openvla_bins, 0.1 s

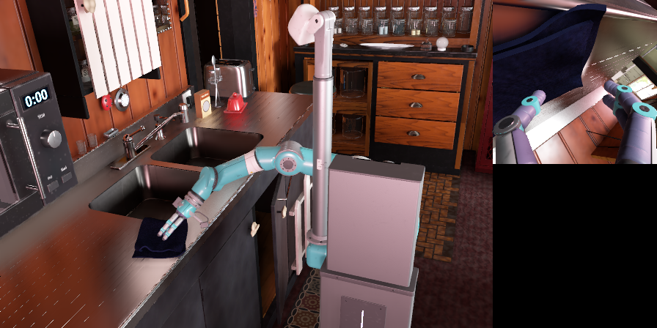R -256 221 1558, -64 76 -11, 5 -10 -99, 70, tips 0 -43 122, 10 41 123, -10 41 123. Camera 1839, -7 -89 -45

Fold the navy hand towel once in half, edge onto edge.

128 130 129 128 128 128 167 128 128 128 128 128 128 128 128 128
